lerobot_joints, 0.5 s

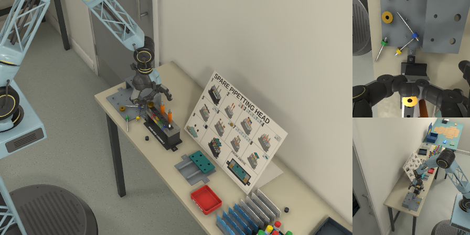R joints -9 33 -25 118 24 34 -34, 619 -115 114, 0 -1 -100, 100 2 0, 0, tips 0 -18 162, 30 94 176, 0 -9 145, -30 94 177. Torso joints 518. Base. Camera -89 -1351 1509, 39 57 -72, 82 -57 0
{"j1.pos": -8.7, "j2.pos": 33.4, "j3.pos": -24.8, "j4.pos": 117.8, "j5.pos": 24.1, "j6.pos": 33.5, "j7.pos": -33.6, "grip.pos": 0, "thumb_x.pos": 0.0, "thumb_y.pos": -18.3, "thumb_z.pos": 161.9, "index_x.pos": 30.3, "index_y.pos": 94.2, "index_z.pos": 175.9, "middle_x.pos": 0.0, "middle_y.pos": -9.1, "middle_z.pos": 144.5, "ring_x.pos": -30.3, "ring_y.pos": 94.3, "ring_z.pos": 176.7, "t1.pos": 518.0, "forward.pos": 0.0, "left.pos": 0.0, "turn_left.pos": 0.0}

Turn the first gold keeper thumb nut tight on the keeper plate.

{"j1.pos": -7.2, "j2.pos": 33.9, "j3.pos": -24.6, "j4.pos": 117.0, "j5.pos": 24.7, "j6.pos": 33.7, "j7.pos": -35.4, "grip.pos": 0, "thumb_x.pos": 0.0, "thumb_y.pos": -10.5, "thumb_z.pos": 156.5, "index_x.pos": 30.3, "index_y.pos": 93.7, "index_z.pos": 176.4, "middle_x.pos": 0.0, "middle_y.pos": 4.7, "middle_z.pos": 158.4, "ring_x.pos": -30.3, "ring_y.pos": 93.4, "ring_z.pos": 176.5, "t1.pos": 518.2, "forward.pos": -0.8, "left.pos": 0.0, "turn_left.pos": 0.0}
